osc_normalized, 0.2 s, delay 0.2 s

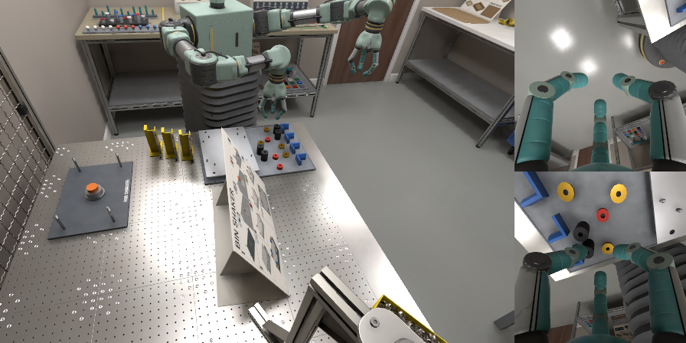R 443 32 122, 0 -1 -100, -94 -33 1, 38, tips 0 -27 146, 23 13 146, -23 14 146. L 557 366 294, 0 0 -100, -35 -94 0, 37, tips 0 27 146, 23 -13 147, -23 -13 146. Base. Camera 1252 -613 767, -59 43 -69, 54 84 6

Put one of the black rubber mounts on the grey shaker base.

[0.006, 0.022, -0.060, 0.000, 0.000, 0.000, 0.46, 0.000, 0.000, 0.000, 0.000, 0.000, 0.000, 0.000, 0.000, 0.000, 0.000, 0.002, 0.000, 0.000, 0.000, 0.000, 0.48, 0.000, 0.000, 0.000, 0.000, 0.000, 0.000, 0.000, 0.000, 0.000, 0.000, 0.000, 0.000]
